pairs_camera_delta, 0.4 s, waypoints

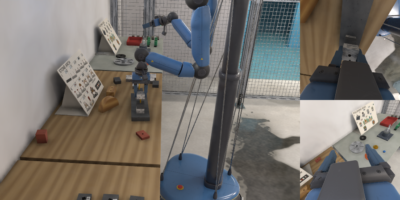R -7 -546 2141, -73 6 68, 64 -31 71, 94. L -52 -30 1604, -4 90 43, 100 0 8, 43. Base. Camera 796, 3 -90 -43

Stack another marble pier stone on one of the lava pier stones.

L: position x=+0 y=+12 z=+6 rotation rx=+0.5 ry=+0.3 rz=-0.3 grip=-8 | base forward=+0 left=-1 turn_left=+0.0
